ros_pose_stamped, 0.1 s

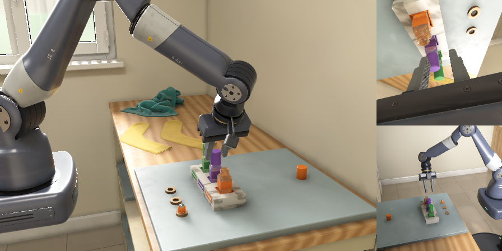R 517 -88 160, -2 49 -87, -100 -6 -1, 34. Base. Camera 239 -863 497, 25 92 -31, 96 -27 -2
pose: {position: {x: 0.5172, y: -0.0885, z: 0.1596}, orientation: {x: -0.707, y: 0.660, z: 0.180, w: 0.178}}
gripper: {position: 0.0338}
base: {forward: 0.0000, left: 0.0000, turn_left: 0.000}

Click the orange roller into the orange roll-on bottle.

pose: {position: {x: 0.4711, y: -0.0983, z: 0.1501}, orientation: {x: -0.740, y: 0.653, z: 0.116, w: 0.112}}
